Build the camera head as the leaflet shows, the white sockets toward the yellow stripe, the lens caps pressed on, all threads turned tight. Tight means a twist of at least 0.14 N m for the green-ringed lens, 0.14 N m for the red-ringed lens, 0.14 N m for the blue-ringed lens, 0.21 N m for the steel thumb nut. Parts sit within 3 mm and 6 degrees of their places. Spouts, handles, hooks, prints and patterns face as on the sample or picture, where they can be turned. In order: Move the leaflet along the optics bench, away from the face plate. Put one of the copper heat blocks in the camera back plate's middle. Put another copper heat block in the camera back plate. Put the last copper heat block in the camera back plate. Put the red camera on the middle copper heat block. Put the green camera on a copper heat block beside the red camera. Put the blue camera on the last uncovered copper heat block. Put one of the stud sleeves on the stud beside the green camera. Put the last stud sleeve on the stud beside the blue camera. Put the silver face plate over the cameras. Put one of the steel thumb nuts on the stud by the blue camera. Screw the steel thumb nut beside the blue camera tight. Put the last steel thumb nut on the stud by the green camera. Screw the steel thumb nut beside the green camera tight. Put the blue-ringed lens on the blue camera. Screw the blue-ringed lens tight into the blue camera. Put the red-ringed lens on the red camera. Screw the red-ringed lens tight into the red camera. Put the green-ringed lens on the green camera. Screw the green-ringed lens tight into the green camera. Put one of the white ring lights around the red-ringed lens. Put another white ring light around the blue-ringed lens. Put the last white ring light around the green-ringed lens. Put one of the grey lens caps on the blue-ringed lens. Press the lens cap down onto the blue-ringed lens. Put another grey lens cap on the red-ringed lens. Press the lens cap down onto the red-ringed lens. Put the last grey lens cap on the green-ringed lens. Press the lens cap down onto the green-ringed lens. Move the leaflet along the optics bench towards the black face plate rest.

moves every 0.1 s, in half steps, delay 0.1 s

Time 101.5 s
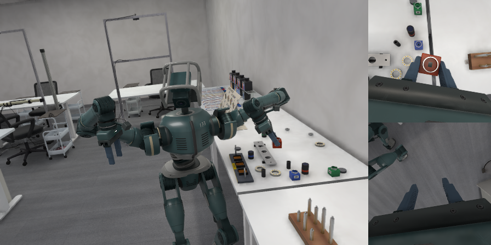C519 R421615472500600500481500402056e378594524 L589639528551585487476500403039e615599587

L478508528
L491506518500502502500
L496504511
L499502504500502500500
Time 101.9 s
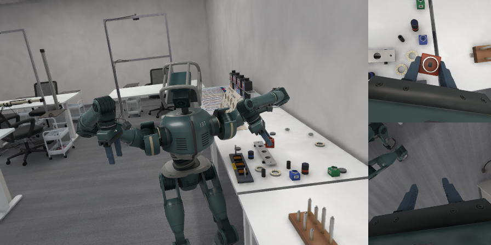C519 R421615472500600500482500402056e378594524 L587640533550585486473500404039e616600589

hold
L500500500
hold
B499500501
B499500506
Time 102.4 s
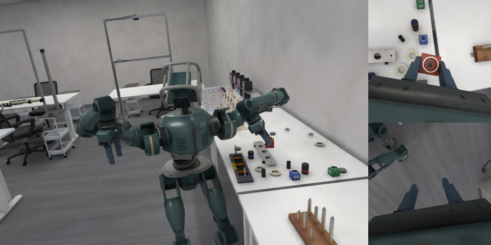C519 R421615472500600500482500402056e378594524 L586640533550585486473500404039e616601589

B499500515
B498499526
B496499536
B495499546
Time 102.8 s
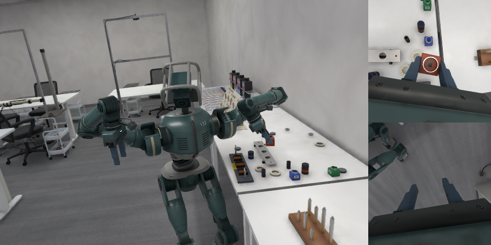C519 R429615468500600500489500401056e382594517 L590640541551585489480500402039e615601600

B495498554
B494498562
B494498568
B493497572
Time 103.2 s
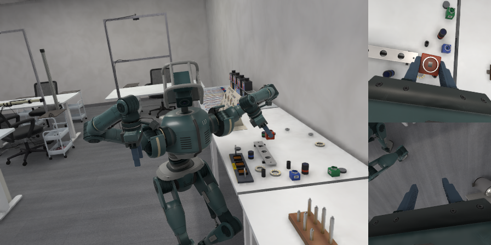C519 R451615462500600500508500400056e396594501 L595640564552585499498500400039e609601626

B493497575
B493497577
B493498577
B493498575
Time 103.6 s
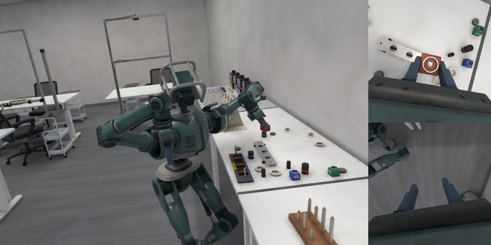C519 R477615460500600500528500404056e412594488 L596640589551585510519500402039e599601649

B493498572
B493498568
B494498562
B495498554
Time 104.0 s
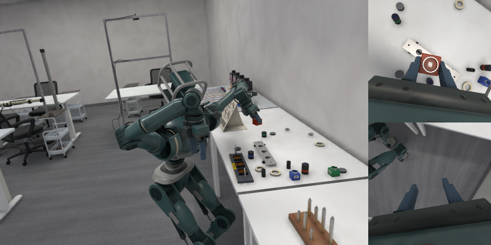C519 R503615464499600500548500412056e434594477 L592640616548585521540500408039e581601676

B496498546
B497499537
B497499527
B498499516
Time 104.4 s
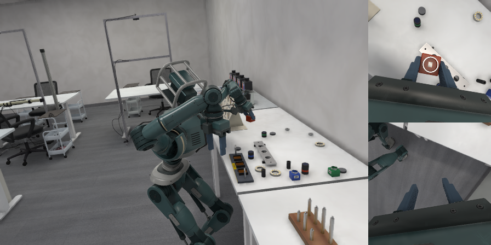C519 R520615469499600500560500420056e452594472 L586640632545585527553500415039e564601692

B500500506
B501501506
B502501515
B503502527
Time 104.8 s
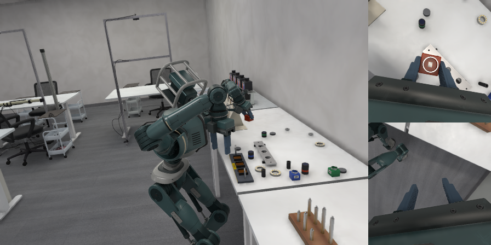C519 R523615470500600500562500422056e454594471 L585640635544585529554500416039e562601693

B504503537
B504503546
B505504554
B506505562
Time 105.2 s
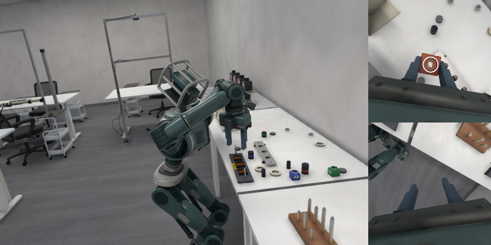C519 R540615477500600500571500430056e470594470 L582640648540585534564500423039e553601702

B507505568
B508505572
B508505575
B508506577
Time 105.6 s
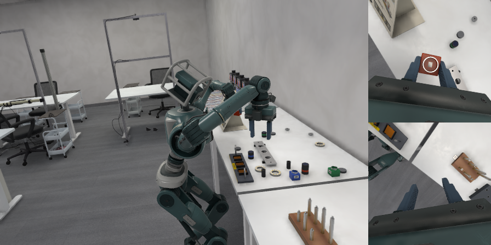C519 R571615497500600500586500449056e508594474 L570640673531585542581500441039e527601720

B508506577
B508506576
B507505573
B507505569
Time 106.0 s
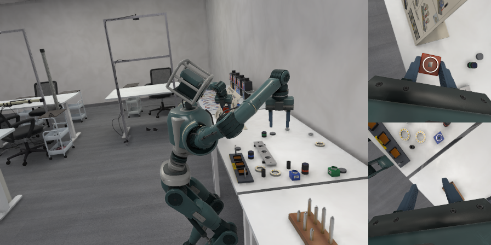C519 R596615523500600500596500471056e540594485 L554640694520585548592500462039e501601729

B506505563
B506504557
B505503549
B504503540
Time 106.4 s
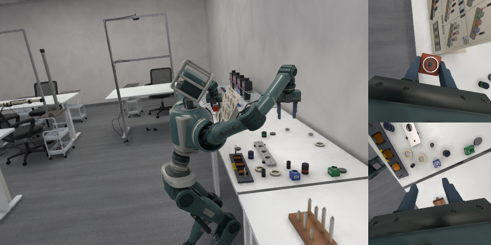C519 R609614544500600499599500487056e557594496 L540640706512585551597500477039e484601732

B503502530
B502501520
B501501509
hold
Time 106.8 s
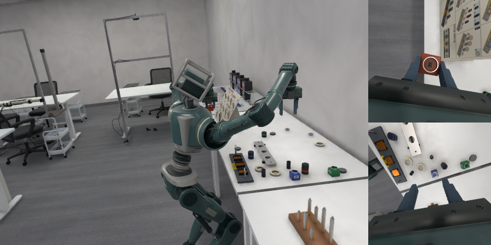C519 R615615555500600500600500495056e569594505 L532640711508585552599500486039e472601732

hold
hold
hold
hold
L502498473495514509500
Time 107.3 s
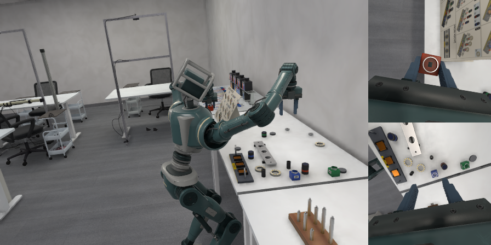C519 R614615555500600500600500495056e569594505 L532640711508585552599500485039e472601732

L503496443491530518500
L506498416486542523500
L510502401482550525500
L511504395480556526500e556456472
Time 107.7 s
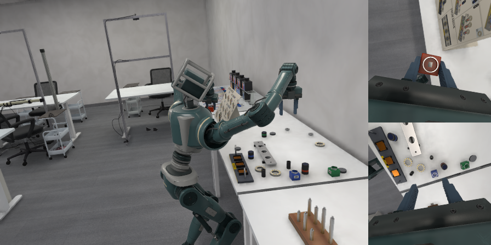C519 R614615555500600500600500495056e569594505 L533640700507589545594509466039e478595730

L513508394480558526500e560460470
L513512394481558521500
L515514394481558519500
L517516394479560518500
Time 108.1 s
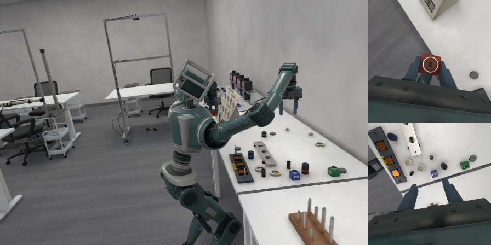C519 R614615555500600500600500495056e569594505 L535642676506595530567518428039e491587724

L517520394478562514500
L517522396477562510500e573502465
L519522395479562508500e575506461
L519524395479562506500e578514458
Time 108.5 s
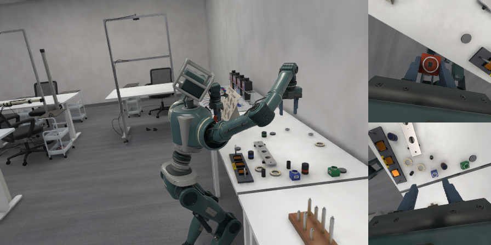C519 R614615555500600500600500495056e569594505 L539647650504599510520509402039e513586714

L519526397478562504500e578522458
L522528399478562502500e576530457
L522530399477562498500
L522530399477562494500
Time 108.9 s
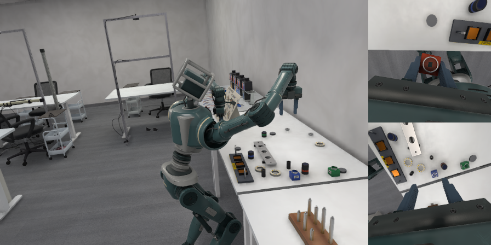C519 R614614555500600500600500495056e569594505 L542652630503600496478496402039e526590706

L522530399478562491500
L524534399478560490500
L524536401478560488500
L524536403477560484500
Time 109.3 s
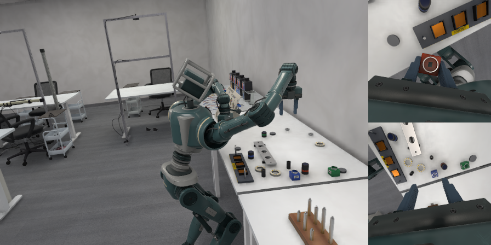C519 R614615555500600500600500495056e569594505 L547660605501597477432484429039e543602692

L524538403477560482500
L525540405476558480500
L525542407476556478500
L523542417478550477500
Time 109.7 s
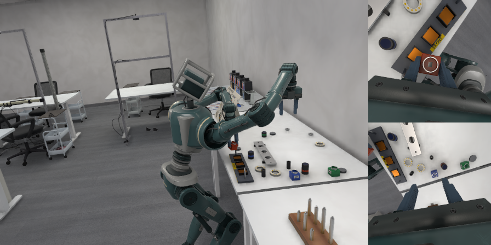C519 R614615555500600500600500495056e569594505 L552668584499592460406486469039e552616680

L519540430480544477500
L516530449485532482500
L511522470490520489500
L506514487495510493500
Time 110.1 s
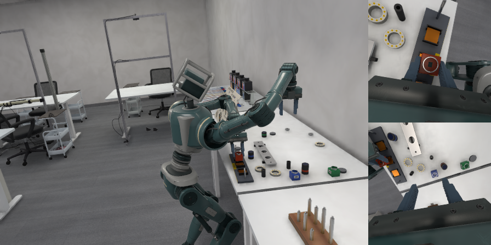C519 R614615555500600500600500495056e569594505 L556676570498586449400497498039e554625673

L501510496497506494500
L500504498
hold
hold
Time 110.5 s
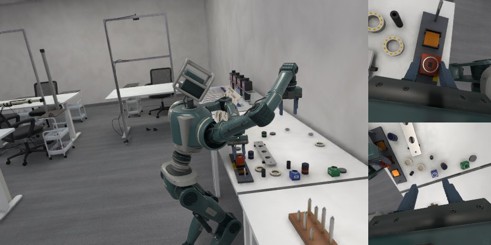C519 R614615555500600500600500495056e569594505 L556678569499585447400500503039e554626673

hold
hold
L502500500
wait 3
L501508508
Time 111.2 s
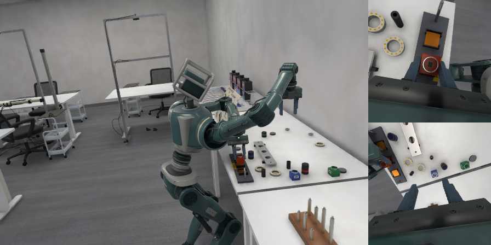C519 R614615555500600500600500495056e569594505 L556678569499585447400500503039e554626673

L500514514e498498511
L500514510
L501512504
L500510502
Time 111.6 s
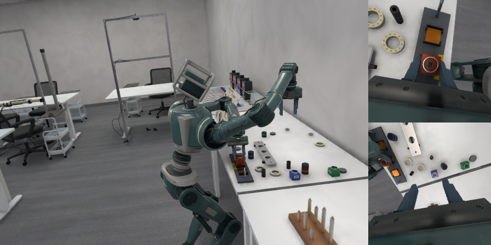C519 R614615555500600500600500495056e569594505 L556680571499585447400500503039e554626675

L500506502
hold
hold
L500504500
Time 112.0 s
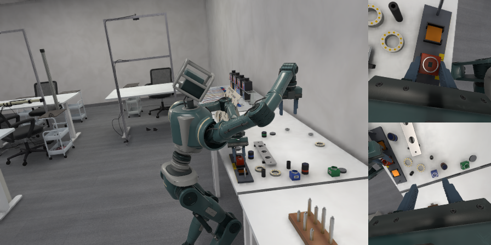C519 R614615555500600500600500495056e569594505 L556681571499585447400500503039e554627675

L500506500
L500506500
L500504500
L500504500
hold
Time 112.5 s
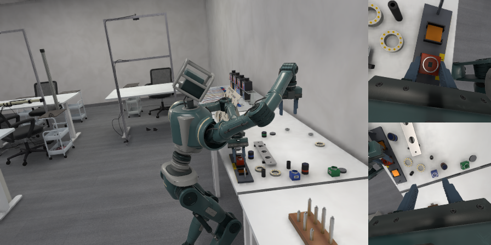C519 R614614555500600500600500495056e569594505 L556682571499585447400501503039e554627675

hold
L500500500
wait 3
R523514490 L500500500500500500510
R545534480500498500500 L500496500
R560556474 L502474500
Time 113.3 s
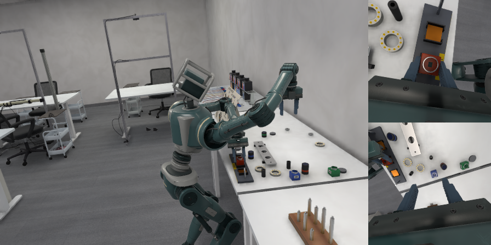C519 R618617554500600500600500495056e570596505 L556682571499585447400500503049e554627675

R566572473500498500500e514522498 L501452504502498502500
R568578472500496498500e514522500 L497442533505490507500
R568580472500496498500e519524503 L496442563508482511486
R566582473e521524507 L496446584510476512500
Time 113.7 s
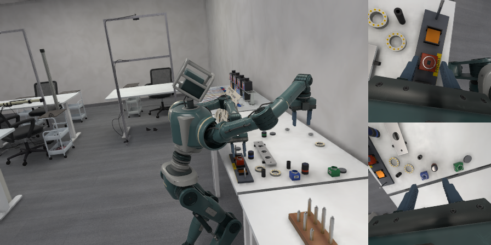C519 R630630548500600500600500497056e573600505 L556673574499586449400498499049e553622677

R566582473500496498500 L495450590511474514500
R566582473e529534513 L493454592511474514500
R564582473500496500500 L494454594513474514500
R564584473 L494456594512474512500
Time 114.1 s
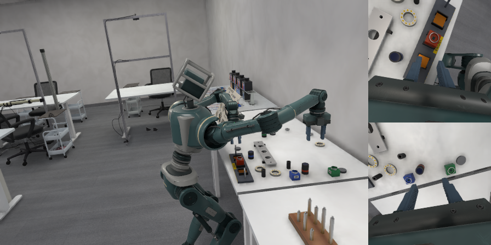C519 R645649542500600500600500500056e579606508 L555662593499589455403489479035e547614693

R563582475500498498500e533538527 L494456594512474512500
R557578478499496496500 L494458596512474512500
R551574479 L494458596512472512500
R536554488 L492460597512472512500
